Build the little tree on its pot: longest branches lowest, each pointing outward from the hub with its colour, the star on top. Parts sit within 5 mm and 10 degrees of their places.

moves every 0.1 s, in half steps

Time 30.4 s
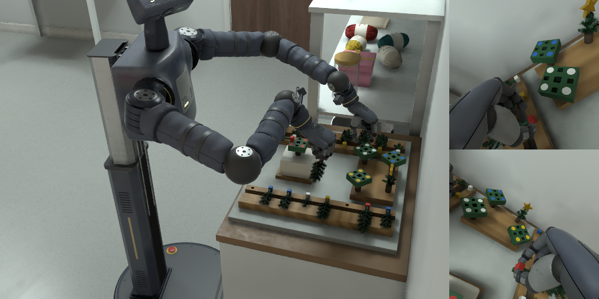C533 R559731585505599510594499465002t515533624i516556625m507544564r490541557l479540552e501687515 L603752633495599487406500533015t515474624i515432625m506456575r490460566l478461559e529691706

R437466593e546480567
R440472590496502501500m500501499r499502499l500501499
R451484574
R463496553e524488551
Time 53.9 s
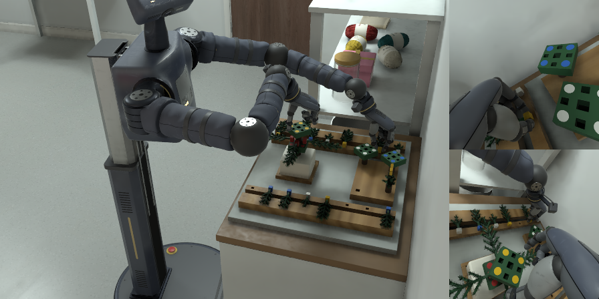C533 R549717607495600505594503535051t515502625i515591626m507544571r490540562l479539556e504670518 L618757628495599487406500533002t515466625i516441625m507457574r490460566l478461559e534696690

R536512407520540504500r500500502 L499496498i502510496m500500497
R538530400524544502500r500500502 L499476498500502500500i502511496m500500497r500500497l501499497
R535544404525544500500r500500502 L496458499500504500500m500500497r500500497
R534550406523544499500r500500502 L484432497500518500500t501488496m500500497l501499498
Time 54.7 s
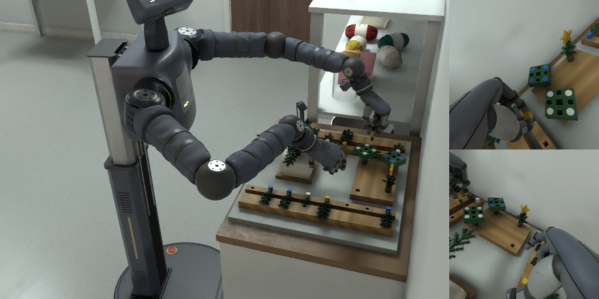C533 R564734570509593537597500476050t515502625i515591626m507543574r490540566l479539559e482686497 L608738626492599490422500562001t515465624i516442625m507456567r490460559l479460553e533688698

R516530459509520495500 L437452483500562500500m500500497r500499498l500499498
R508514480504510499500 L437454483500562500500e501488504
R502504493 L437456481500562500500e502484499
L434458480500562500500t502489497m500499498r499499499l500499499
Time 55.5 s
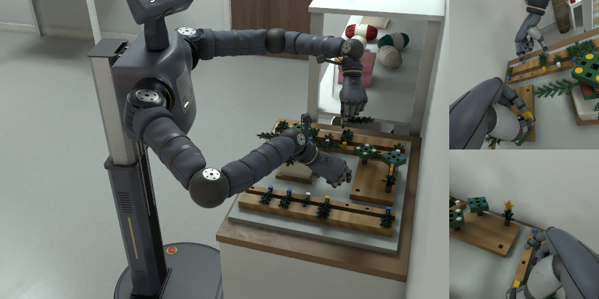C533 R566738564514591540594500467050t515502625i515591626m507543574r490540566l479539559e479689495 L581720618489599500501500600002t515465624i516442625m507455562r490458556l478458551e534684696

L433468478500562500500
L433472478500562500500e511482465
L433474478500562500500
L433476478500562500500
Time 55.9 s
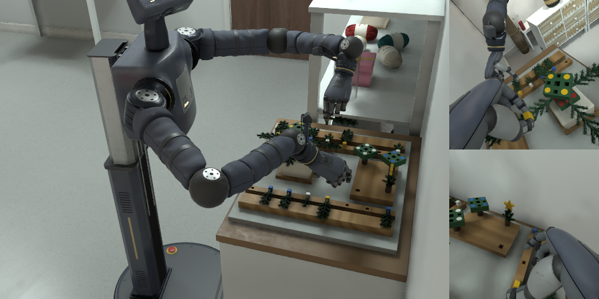C533 R566738564514591540594500467050t515502625i515591626m507543574r490540566l479539559e479689495 L567714613491600504545500589002t515465624i516442625m507455562r490457556l478458551e536681689

L431480477500562500500
L433484478500560500500
L436488480500558500500
L448496484500548500500
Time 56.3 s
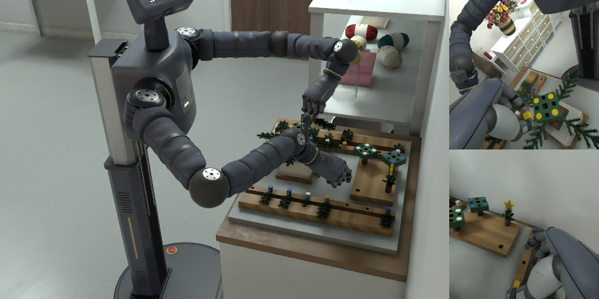C533 R566738564514591540594500467050t515502625i515591626m507543574r490540566l479539559e479689495 L553710609494600507580500561002t515465624i516442625m507455562r490457556l478458551e537681681

L460504488501536502500
L479512494501520502500e501500485
L493518498
L500514500
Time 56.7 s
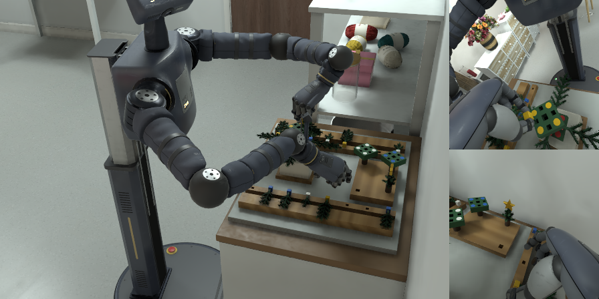C533 R566738564514591540594500467050t515502625i515591626m507543574r490540566l479539559e479689495 L548712607495600509589500546002t515465624i516442625m507455562r490457556l478458551e537681677

L500510500
hold
hold
hold
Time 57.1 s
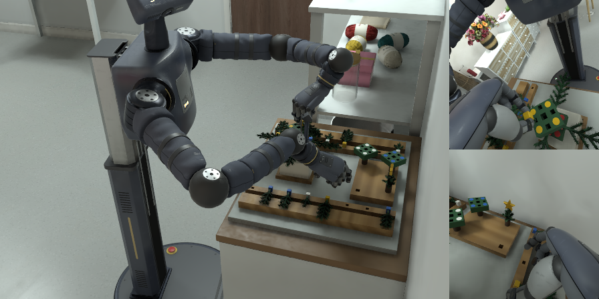C533 R566738564514591540594500467050t515502625i515591626m507543574r490540566l479539559e479689495 L548713607495600509589500546002t515465624i516442625m507455562r490457556l478458551e537682677

Rt500507500i500492500 L501500502
Rt500511500i500489500 L501500502499500498500
Rt500511500i500489500 L501502502
Rt500510500i500489500 L500504500
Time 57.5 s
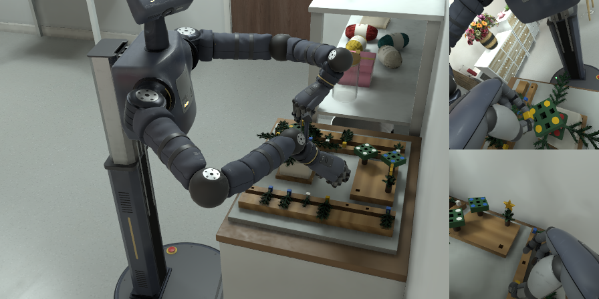C533 R566738564514591540594500467034t515512625i515580626m507543574r490540566l479539559e479689495 L548714607496600508589500546002t515465624i516442625m507455562r490457556l478458551e537682678

Rt500510500i500488500 L500506500
Rt500509500i500493500 L500506500
Rt500509500i500494500 L500508500
Rt500502499i500495499 L500510500
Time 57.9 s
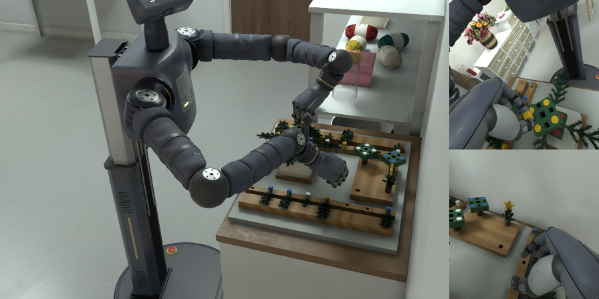C533 R566738564514591540594500467018t515523625i515570626m507543574r490540566l479539559e479689495 L548715607496600508589500546002t515465624i516442625m507455562r490457556l478458551e537683678

Rt500501500i500497500 L498512501
Rt500502499i500497499 L500512500
Rt501507499i501494499m500500498r500501498l500501499 L500510500
Rt500501500i500499500m499500500r500501500l500501500 L500510500
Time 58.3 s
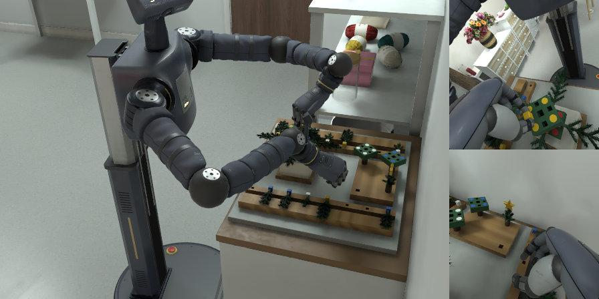C533 R566738564514591540594500467012t515527624i516565625m507543573r490540565l479539559e479689495 L548718607496600508589500546002t515465624i516442625m507455562r490457556l478458551e537684678

Rt500503500i500496500m499500500r500500499 L500508500
Rt499498501i499504501m500500502r500500501l500500501
L500502500
Rr500500501
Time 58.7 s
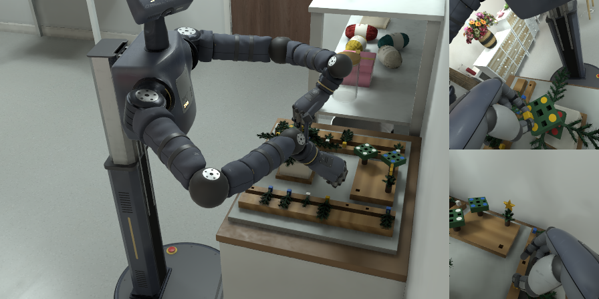C533 R566738564514591540594500467015t515525625i515568626m507543575r490541566l478539559e479689495 L548719607496600508589500546001t515465624i516442625m507455562r490457556l478458551e537685678

hold
R498508501498500501500 Lt501494498i501505498
R496520501492500503500 Lt500499500i500501500
R492536503487500505500 Lt500502500i500499500
R490550501481500506500e517508513 Lt500503500i500498500
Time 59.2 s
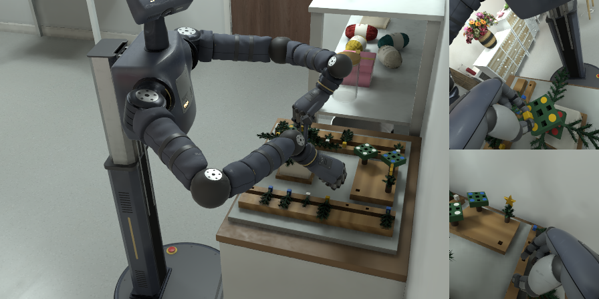C533 R565742564512593535594500467015t515525625i515568626m507543575r490540566l478539560e481690496 L548719607496600508589500546003t515466625i516441625m507455562r490457556l478458551e537685678

R489554499483500506500e518508515 Lt500504500i499496500
R492544501487500505500 L499498503t500508500i499491500m500500502r500501502l500501501
R496528499 L499488503i499493500m500501507r500504504l501502505
R498512501 L499472503500498500500m500501505r500501505l500501504
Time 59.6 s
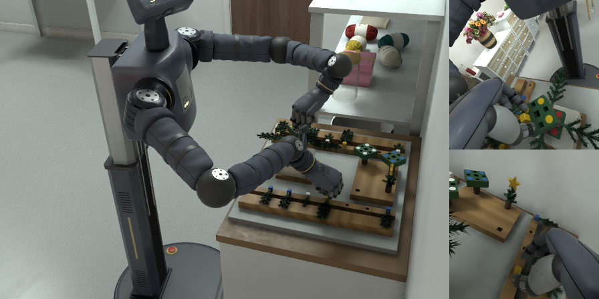C533 R563751564509596526594500467015t515525625i515568626m507543575r490540566l478539560e483692499 L548718607496600508589500546014t515473625i515433625m507456565r490458558l478459552e537685678

L495468510500486500500m499501507r500501503l501502504
L491476524500470500500m499500505r500499504l500501504
L489488542500456500500m500500505l501501504e490500582
L486498553501444502500r500499503e480506602
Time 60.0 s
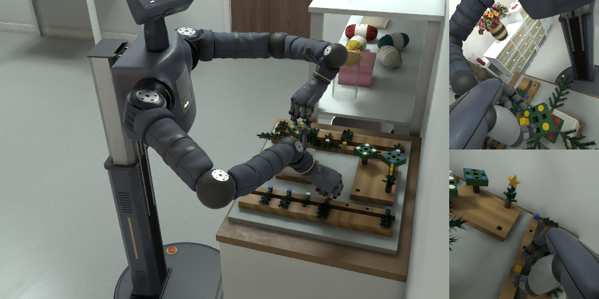C533 R563752564509596526594500467015t515525625i515568626m507543575r490540566l478539560e483692499 L546713612495600508578499562016t515475624i515432625m506457572r490459563l478461558e536684688

L486506558501438502500m500500502r500500502e470512610
L486514558501436502500l500500501e462508610
L487518555501436502500r500501501
L487522555501436502500r500501501
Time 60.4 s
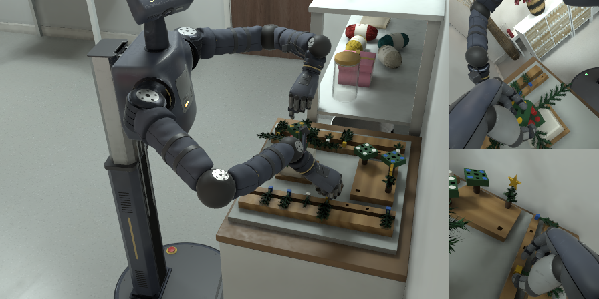C533 R563752564509596526594500467015t515525625i515568626m507543575r490540566l478539560e483692499 L543716624491599505542500591016t515475624i515432625m506457574r490459565l479461559e528685711

L487526555500438500500
L487530555498438501500r500501501
L488532553499436503500
L488536553501436502500
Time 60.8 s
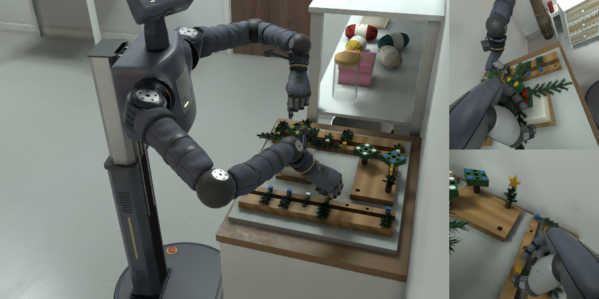C533 R563752564509596526594500467015t515525625i515568626m507543575r490540566l478539560e483692499 L541722635489599499497500600016t515475624i515432625m506457574r490460566l479461559e514686730

L488538551501438502500
L487540549501438502500
L488544546499436503500
L488546544498436501500
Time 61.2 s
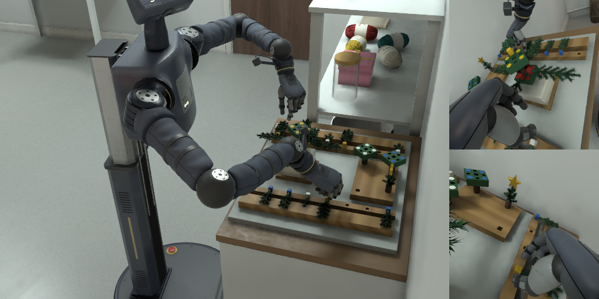C533 R563752564509596526594500467015t515525625i515568626m507543575r490540566l478539560e483692499 L538730645489599494452500588016t515475624i515432625m506457574r490460566l479461559e500685742

L485548543498436501500
L484552541501436502500
L485556537501438502500
L486558532500442500500
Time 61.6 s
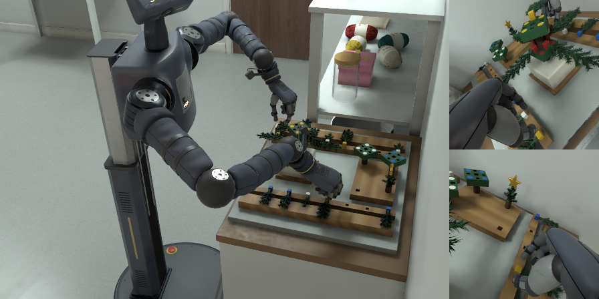C533 R563752564509596526594500467015t515525625i515568626m507543575r490540566l478539560e483692499 L535741654492599489418500557016t515475624i515432625m506457574r490460566l479461559e489685748

L489554525498452501500
L493546515498466501500
L497534510500482500500
hold
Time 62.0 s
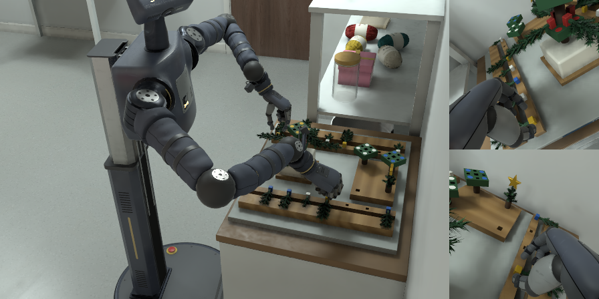C533 R563752564509596526594500467015t515525625i515568626m507543575r490540566l478539560e483692499 L533751658495599487406500534016t515475624i515432625m506457574r490460566l479461559e487688748

L500504500500498500500
hold
hold
L501512502t500495500i500505500
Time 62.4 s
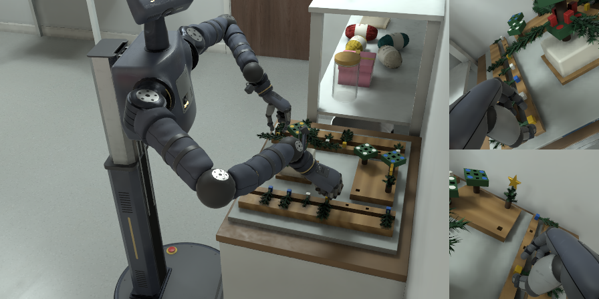C533 R563752564509596526594500467015t515525625i515568626m507543575r490540566l478539560e483692499 L533752658495599486406500533016t515475624i515432625m506457574r490460566l479461559e488688748

L501526502
L501528502t500495500i500505500e505504496
L500518500t500495500i501505500
L500508500t500496500i501505500
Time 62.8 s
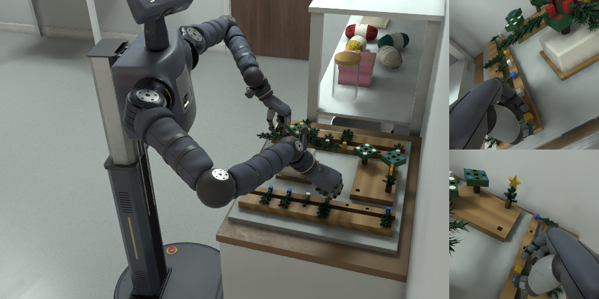C533 R563752564509596526594500467015t515525625i515568626m507543575r490540566l478539560e483692499 L533756658495599486406500534007t515469625i515437625m506457574r490460566l479461559e488689748

Lt500495500i501505500
Lt500495500i500505500
Lt500499500i500502500
Lt500496498i500505498r500500499
